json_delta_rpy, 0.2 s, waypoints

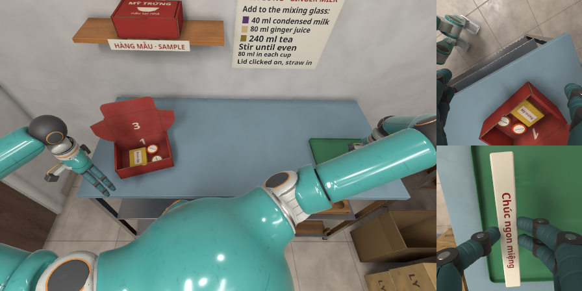R 129 -709 82, 1 -1 -100, 92 -39 1, 17, tips 0 -18 145, 12 16 147, -12 17 147. L 393 231 205, -1 0 -100, 84 54 -1, 126, tips 0 75 146, 12 -74 146, -12 -74 147. Base. Camera -65 12 833, 54 -26 -80, -41 -91 2

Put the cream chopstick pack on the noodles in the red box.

{"right": {"position": {"x": 28.3, "y": 40.6, "z": 11.5}, "rotation": {"roll": 0.0, "pitch": -0.1, "yaw": 1.2}, "grip": 0.02, "thumb": {"thumb_x": 0.0, "thumb_y": 8.4, "thumb_z": -2.7}, "index": {"index_x": 0.0, "index_y": -7.8, "index_z": -2.4}, "middle": {"middle_x": 0.0, "middle_y": -5.3, "middle_z": -1.8}}, "left": {"position": {"x": 0.5, "y": -0.1, "z": -0.3}, "thumb": {"thumb_x": 0.0, "thumb_y": -0.1, "thumb_z": 0.1}, "index": {"index_x": 0.0, "index_y": -0.1, "index_z": -0.1}, "middle": {"middle_x": 0.0, "middle_y": 0.4, "middle_z": -0.5}}, "base": {"forward": 0.1, "left": 0.0, "turn_left": 0.0}}
